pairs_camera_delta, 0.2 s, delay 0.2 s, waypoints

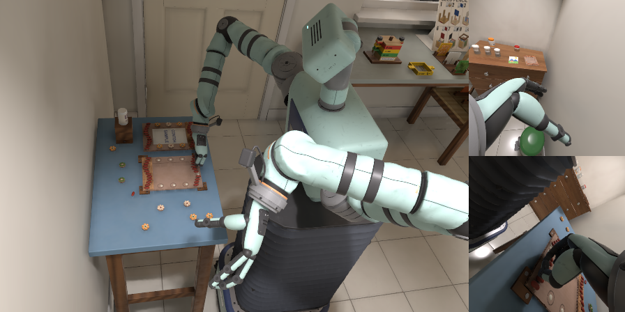R -134 26 1383, -32 69 64, 20 72 -67, 0, tips 15 35 90, 16 44 91, 5 37 57. L -42 153 612, -89 39 22, -28 -87 41, 81, tips 13 10 103, 18 -89 104, 3 -89 105. Base. Camera 1023, 13 -70 -71

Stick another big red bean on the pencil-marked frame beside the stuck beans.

R: position x=-11 y=-8 z=-15 rotation rx=-0.1 ry=-0.1 rz=+0.6 grip=+1 thumb thumb_x=+0 thumb_y=+1 thumb_z=-1 index index_x=+0 index_y=-1 index_z=-1 middle middle_x=+0 middle_y=+0 middle_z=+0 | L: position x=+1 y=+1 z=+0 rotation rx=+0.0 ry=+0.0 rz=+0.2 | base forward=+0 left=+0 turn_left=+0.0
